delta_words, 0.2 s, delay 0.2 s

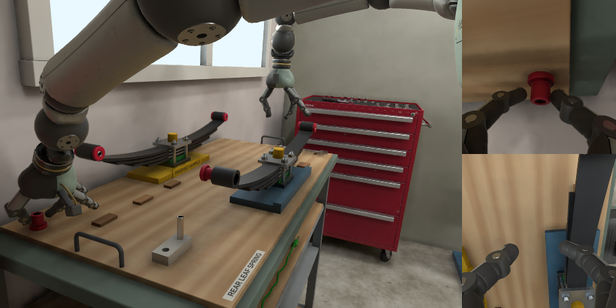R 164 155 1130, 1 100 0, 91 -1 -42, 44, tips 0 -32 145, 23 98 133, 0 30 147, -23 102 129. L -362 302 606, -43 83 35, -64 -1 -77, 25, tips 0 21 145, 23 -102 129, 0 -21 146, -23 -100 131. Base. Camera 343, 1 26 97, 100 -5 0

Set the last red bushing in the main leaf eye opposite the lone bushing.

R right 0 close 1t500500500i500504496m500500500r500500500 L right 0 close 22t500492501i500500500m500507501r500498498 B500500500
